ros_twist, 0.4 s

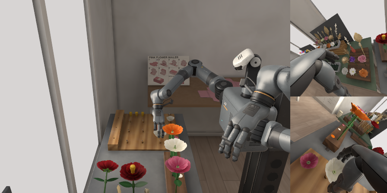R 462 -171 97, 1 0 -100, 4 100 0, 75, tips 16 0 124, 28 91 124, 6 93 124, -13 41 64. L 299 478 472, 1 0 -100, -82 -58 -1, 96, tips 17 13 122, 29 -106 123, 6 -107 125, -18 -107 121. Base. Camera 594 1067 910, -3 -91 -42, -100 4 -1

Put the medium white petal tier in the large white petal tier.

right_twist: {linear: {x: 0.001, y: 0.082, z: 0.213}, angular: {x: 0.00, y: -0.01, z: -0.03}}
right_gripper: {position: 0.060}
right_thumb: {thumb_x: 0.000, thumb_y: 0.000, thumb_z: 0.000}
right_index: {index_x: 0.000, index_y: 0.000, index_z: 0.000}
right_middle: {middle_x: 0.000, middle_y: 0.000, middle_z: 0.000}
right_ring: {ring_x: 0.000, ring_y: 0.000, ring_z: 0.000}
left_twist: {linear: {x: 0.000, y: 0.000, z: 0.000}, angular: {x: 0.00, y: 0.00, z: 0.00}}
left_gripper: {position: 0.096}
left_thumb: {thumb_x: 0.000, thumb_y: 0.000, thumb_z: 0.000}
left_index: {index_x: 0.000, index_y: 0.000, index_z: 0.000}
left_middle: {middle_x: 0.000, middle_y: 0.000, middle_z: 0.000}
left_ring: {ring_x: 0.000, ring_y: 0.000, ring_z: 0.000}
cmd_vel: {linear: {x: 0.000, y: 0.000}, angular: {z: 0.000}}
